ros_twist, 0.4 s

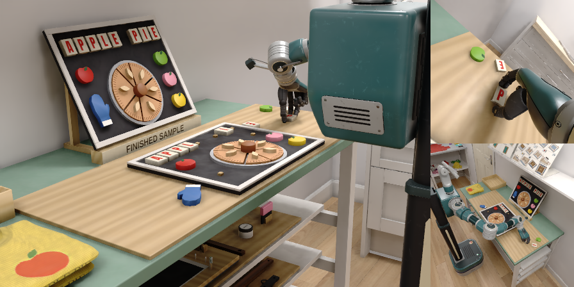R 492 -536 24, 0 -2 -100, 11 -99 2, 54, tips 14 13 124, 24 81 126, 7 82 125, -10 40 66, -22 39 59. Base. Camera -315 964 480, 56 -77 -30, -81 -58 -2

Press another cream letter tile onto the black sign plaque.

twist: {linear: {x: 0.003, y: 0.002, z: 0.010}, angular: {x: 0.00, y: 0.00, z: 0.00}}
gripper: {position: 0.040}
thumb: {thumb_x: 0.000, thumb_y: 0.012, thumb_z: 0.000}
index: {index_x: 0.000, index_y: -0.020, index_z: 0.000}
middle: {middle_x: 0.000, middle_y: -0.018, middle_z: 0.000}
ring: {ring_x: 0.000, ring_y: 0.000, ring_z: 0.000}
little: {little_x: 0.000, little_y: 0.000, little_z: 0.000}
cmd_vel: {linear: {x: 0.000, y: 0.000}, angular: {z: 0.000}}
